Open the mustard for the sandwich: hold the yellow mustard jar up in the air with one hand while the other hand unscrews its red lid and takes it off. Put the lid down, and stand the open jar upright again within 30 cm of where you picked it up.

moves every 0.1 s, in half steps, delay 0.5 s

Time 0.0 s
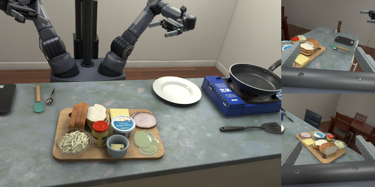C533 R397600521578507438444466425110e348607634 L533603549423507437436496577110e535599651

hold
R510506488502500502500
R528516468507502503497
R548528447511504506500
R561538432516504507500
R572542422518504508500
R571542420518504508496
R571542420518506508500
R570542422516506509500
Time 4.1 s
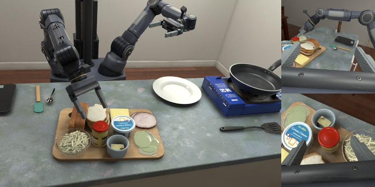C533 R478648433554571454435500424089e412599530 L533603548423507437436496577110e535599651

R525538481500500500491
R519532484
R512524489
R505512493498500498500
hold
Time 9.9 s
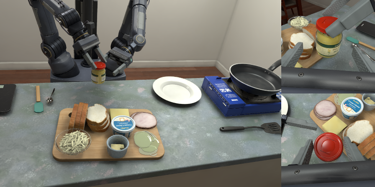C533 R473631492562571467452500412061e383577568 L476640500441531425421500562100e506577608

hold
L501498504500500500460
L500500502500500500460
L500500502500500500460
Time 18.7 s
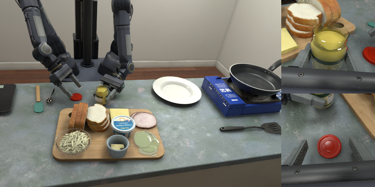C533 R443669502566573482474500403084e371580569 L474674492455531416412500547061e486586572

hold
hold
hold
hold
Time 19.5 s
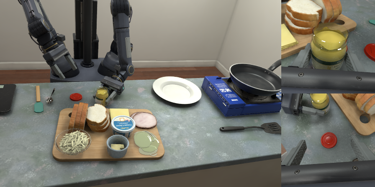C533 R437652503559579481469500405090e365580578 L474676492455531416412500547061e485587570

hold
hold
L500502502500500498527
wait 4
L500498502500500500500
R501498504
hold
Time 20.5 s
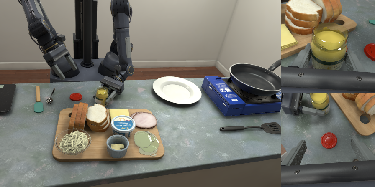C533 R437652503559579481469500405090e365580578 L474676492455531416412500547061e485587570

L504494511
L514488530e508488521
L524478546502500500500
L530466555504500497500
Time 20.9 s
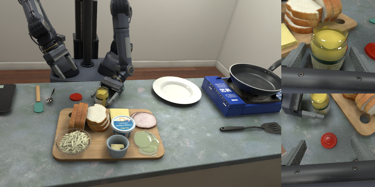C533 R437652503559579481469501405090e365580578 L474677492455531416412500547088e485587569

L525450552511500494500
L517434541520502490500
L512430528522500489500
L512436518520500490500
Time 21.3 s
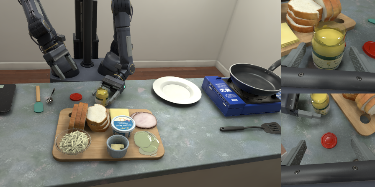C533 R437652503559579481469501405090e365580578 L476675496455531416412500547088e486586572

L509448512518500490500e556504584
L506462509514500491500
L503472505509498494500
L505484503
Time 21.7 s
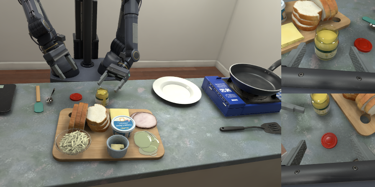C533 R437652503559579481469501405090e365580578 L481662506457544421412500548088e501577602

hold
hold
hold
L498500502
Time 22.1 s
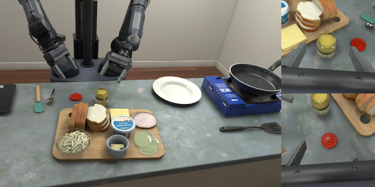C533 R437652503559579481469501405090e365580578 L482653507460554426412500547088e511578615

hold
hold
hold
hold
hold
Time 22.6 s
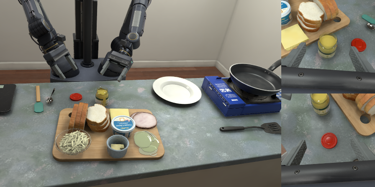C533 R437652503559579481469500405090e365580578 L483653507460554426412500547088e511578616

hold
hold
hold
hold
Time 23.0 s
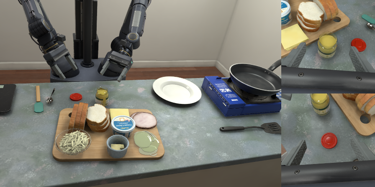C533 R437652503559579481469500405090e365580578 L483653507460554426412500547088e511578616

hold
hold
hold
hold
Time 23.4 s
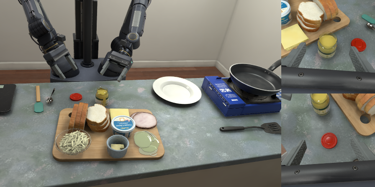C533 R437652503559579481469500405090e365580578 L483653507460554426412500547088e511578616

done
